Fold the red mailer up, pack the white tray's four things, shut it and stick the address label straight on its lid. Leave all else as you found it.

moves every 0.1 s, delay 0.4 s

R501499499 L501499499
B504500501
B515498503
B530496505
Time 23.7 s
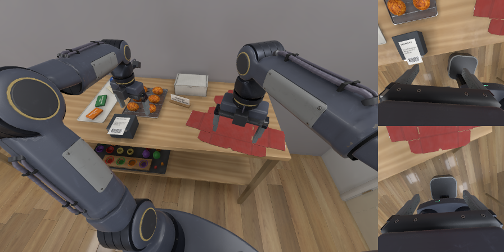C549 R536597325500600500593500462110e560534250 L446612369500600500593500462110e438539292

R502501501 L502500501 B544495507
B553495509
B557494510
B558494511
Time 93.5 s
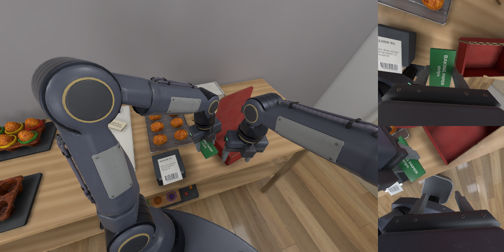C549 R541622318492600502600508500069e576537250 L520635341512599500589489544055e461536296

L499501500499495508500
R508499492 L498499498500495507500
R522498480500501498500 L498498497500494508500
R536497470500502497500 L500498498500494509500
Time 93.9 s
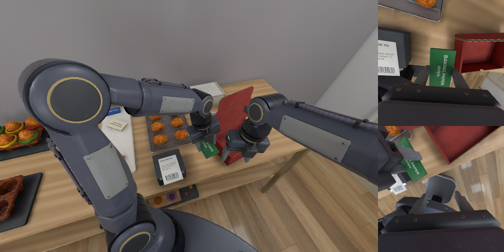C549 R540621318490599501600510500069e577537250 L519634340517599500590485541055e459536296

R543498468500502497500 L500499498499495509500
R541498467500502497500 L500499497499495508500
R539499467499503498500 L499499497500495508500
R539499465499503498500 L499498498500496506500
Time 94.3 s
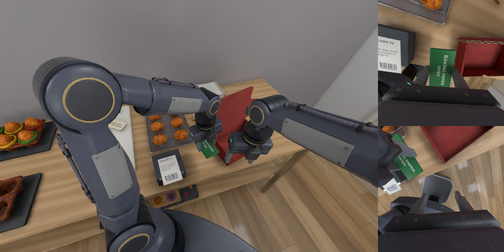C549 R544622315493600501600507500069e577536246 L518634339508600500588493546055e462536296

R540499465499503497500
R538499466499503497500
R538499466499503498500
R538499466499502498500
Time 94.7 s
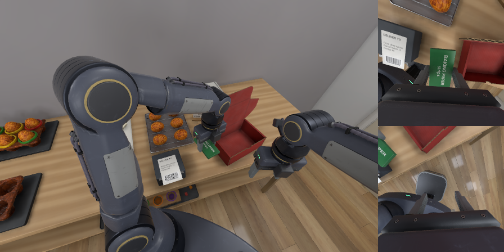C549 R562621301497600501600503496069e582536229 L518634339495600499585504552055e468537297

R539499465499502497500
R531500471500502497500
R516500485
hold
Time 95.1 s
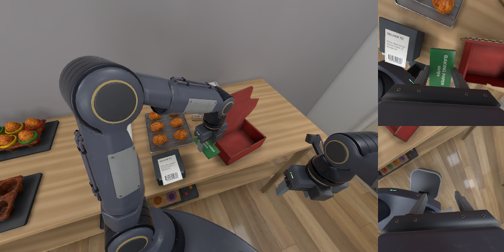C549 R578621287500600500600500492069e582538212 L518634339493600499584506554055e469537297

hold
hold
hold
hold
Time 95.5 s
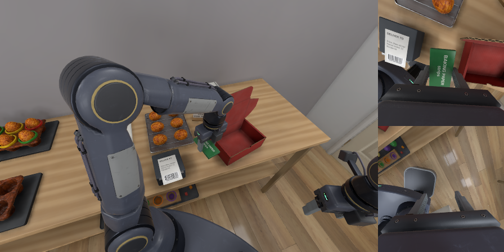C549 R591621276503600500599497490069e579541201 L518634339493600499584506554055e469537297

R498499500 L498500499
R497499500 L497500498
hold
hold
hold
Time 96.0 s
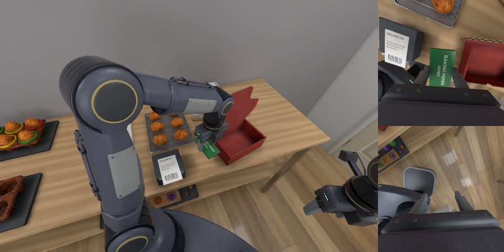C549 R591621276503600500599497490069e580541201 L518634339493600499584506554055e469537297

L518501511
L537501523
L546501528
L546500528
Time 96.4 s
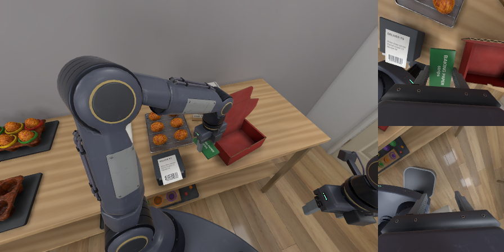C549 R591621276503600500599497490069e580541202 L518634339493600499584506554055e468537297

L544500527500500499500
R499499499 L544500527
L545500527
L545501527
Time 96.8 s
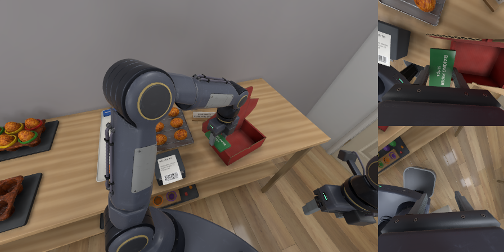C549 R591621276503600500599497490069e579541201 L535635350493600499584507554055e484543305

L543508526
L538518524
L526533517
L514544509
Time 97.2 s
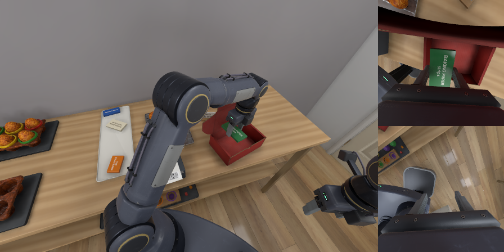C549 R591621276503600500599497490069e579541201 L552635360493600498584507554055e497552311

L505551504
L501549501
L499540500
L498528499501500499513
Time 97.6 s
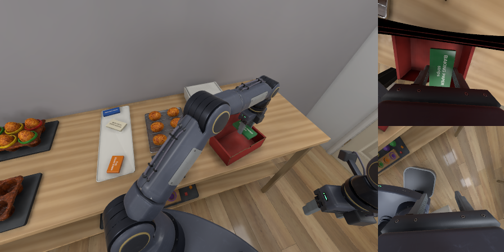C549 R591621276503600500599497490069e579541201 L566646368493600498584507554055e511569319

L499515499
L499504499500500500500
hold
hold
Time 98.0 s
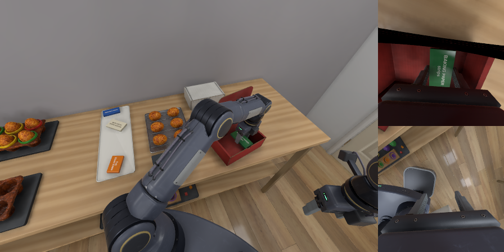C549 R591621276503600500599497490069e579541201 L567665369493600499584506554055e515577322

hold
hold
hold
L499480500
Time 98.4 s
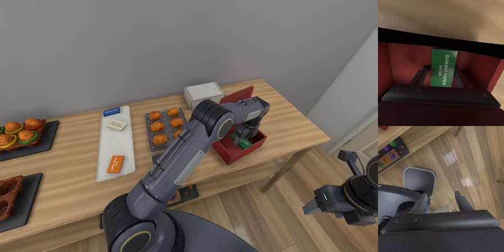C549 R591621276503600500599497490069e580541202 L567667369494600499584505554068e516578323

L499457500
L499442499
L495445496
L486450491
L475459485
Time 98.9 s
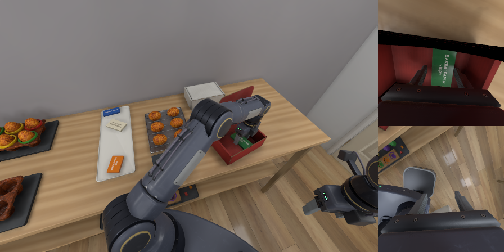C549 R591621276503600500599497490069e579541201 L567662369494600499584506554068e515578322

L464475478500499500500
L456488473500498500500
L453496471500496500500
L454498471500495500517
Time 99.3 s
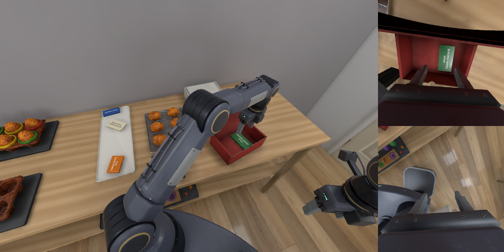C549 R591621276503600500599497490069e579541201 L564640367494600499584506554068e510567318

L454500471500495500500
L454500470500495500500
L453499470500494500500
L453499471500494500500
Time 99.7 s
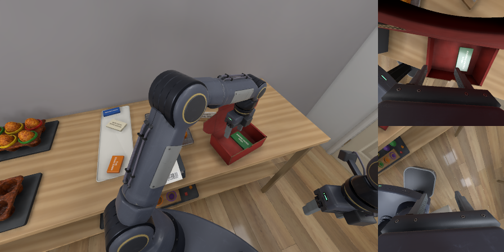C549 R591621276503600500599497490069e579541201 L543635354494600499581505558068e491547307

L451500474499494500500
L449500480499494500500
L449500492500494500500
L447499503500495500500
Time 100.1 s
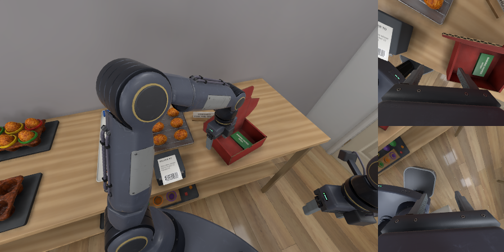C549 R591621276503600500599497490069e580541201 L527635344495600500577504564085e479540301

L449499515500495500500
L451500523500494500500
L452500527500494500500
L452499527500494500500
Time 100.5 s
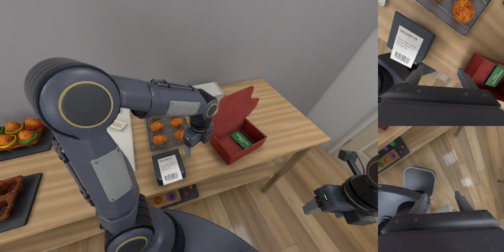C549 R591621276503600500599497490069e580541202 L505635338496600499571503570085e461535293

L452499527501494500500
L452499527501494500500
L454500526500495500500
L453500526500495500500
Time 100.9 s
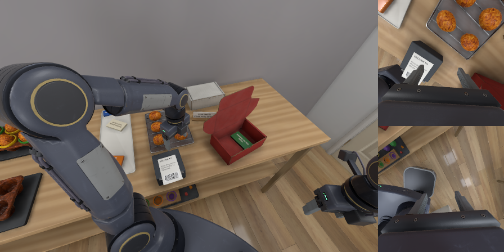C549 R591621276503600500599497490069e580541202 L485635347497600498565503576085e452536292

L453500526501494500500
L453499526501494500500
L453499526501494500500
L453499526501495500500
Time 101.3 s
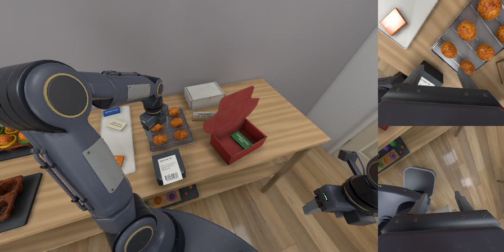C549 R591621276503600500599497490069e580541201 L465635359498600498559503581085e449537294

L453500526500495500500
L453500527500494500500
L454500526501494500500
L454499526501494500500
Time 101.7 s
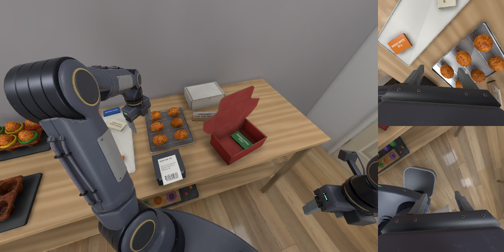C549 R591621276503600500599497490069e580541201 L442635372498600499551502586085e449540303

L453499526501494500500
L453501526501495500500
L456507524501495499500
L459516523501495499500
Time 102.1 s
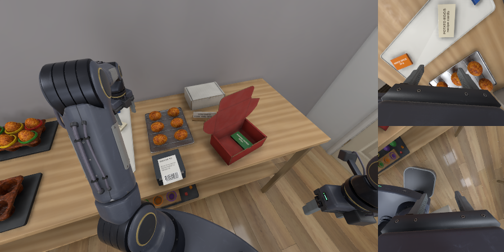C549 R591621276503600500599497490069e580541201 L423635383499600499543502590085e448547315

L474532514501497500500
L487542506
L498529501
hold
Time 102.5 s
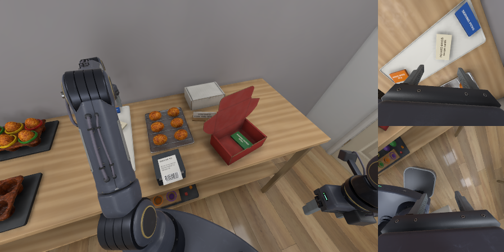C549 R591621276503600500599497490069e580541201 L404638394500600499536501593085e441560329

hold
hold
L500499499
hold
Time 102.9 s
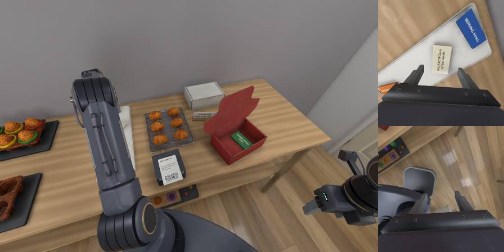C549 R591621276503600500599497490069e580541201 L400651396500600500535500594085e439566333

L501499499
hold
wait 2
L498520500
L496540500
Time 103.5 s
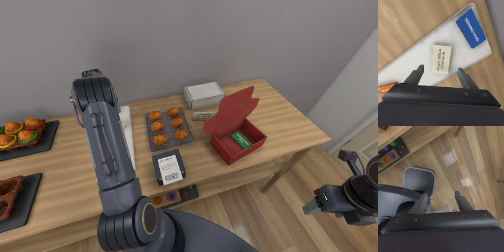C549 R591621276503600500599497490069e580541201 L400650396500600500535500594085e439566333

L497544499
L499532499500500500500
L500516499
hold
L500502499
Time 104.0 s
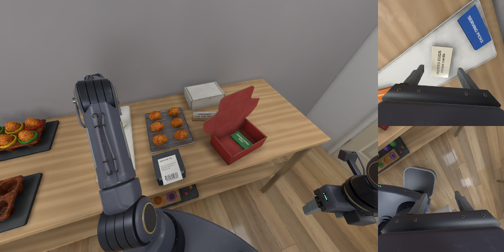C549 R591621276503600500599497490069e580541201 L400659396500600500535500594085e438570335

L500502499500500500497
hold
hold
hold
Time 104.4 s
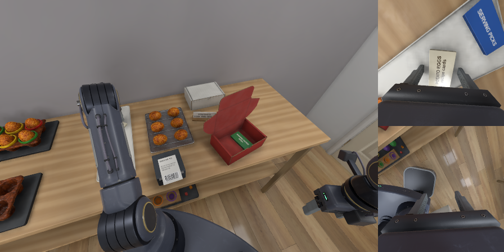C549 R591621276503600500599497490069e580541201 L399667397500600500535500594085e437574338

L500502499499500500497
hold
L500502498500500500497
hold
L500502498499500500497
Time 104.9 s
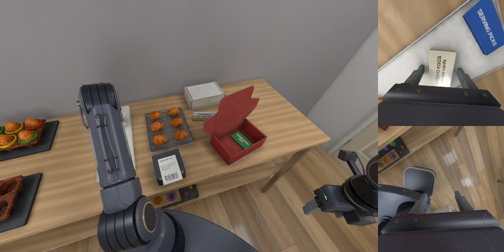C549 R591621276503600500599497490069e580541202 L399667397500600500535500594083e437574338

hold
L500502498500500500497
hold
L500502498499500500497
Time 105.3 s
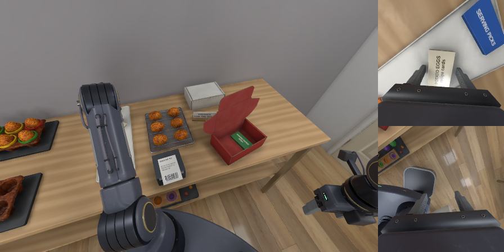C549 R591621276503600500599497490069e580541201 L399667397500600500535500594077e437574338

hold
L500502498500500500497
hold
L500502498499500500497
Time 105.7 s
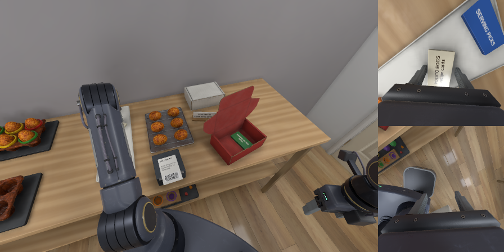C549 R591621276503600500599497490069e580541201 L399667397500600500535500594069e437574338

hold
L500502498500500500497
hold
L500502498499500500497
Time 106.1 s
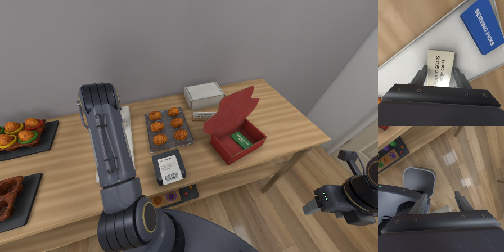C549 R591621276503600500599497490069e580541201 L399667397500600500535500594062e437574338

hold
L500502498500500500497
hold
hold
L500480498
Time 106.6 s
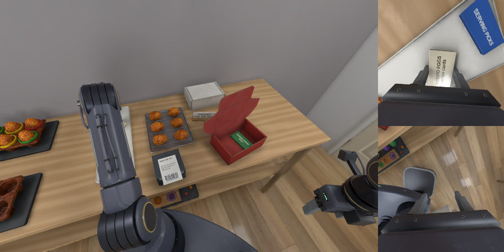C549 R591621276503600500599497490069e580541201 L399667397500600500535500594058e437574338

L500458498
L500444499
L503445497
L511450493500503500500
L521457487499505500500
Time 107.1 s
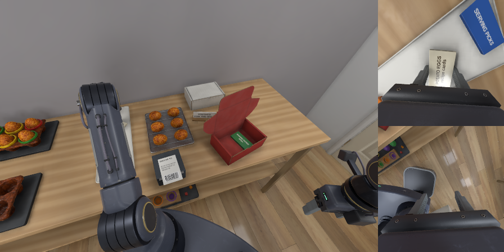C549 R591621276503600500599497490069e580541201 L400665396500600499535500594058e438572337

L533471480499506500500
L541486476500507500500
L545494474500507500500
L546497473500507500500
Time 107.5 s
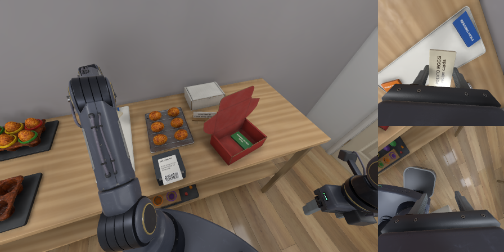C549 R591621276503600500599497490069e580541201 L401643395500600500537500593058e440563330

L546499473500506500500
L546499473500506500500
L545499474500507500500
L545499474500507500500
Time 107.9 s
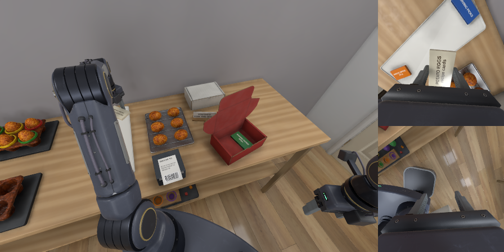C549 R591621276503600500599497490069e580541201 L417635386500600500546500589058e446550318

L545499473499506499500
L546499473499506499500
L546499474500507500500
L546499473500507500500
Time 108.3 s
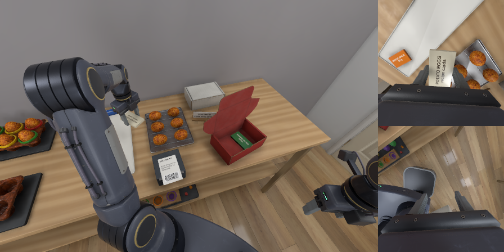C549 R591621276503600500599497490069e580541201 L439635374499600500555500583058e448540303

L545499473500506500500
L545500473500506499500
L546500473500507499500
L546499473499507500500
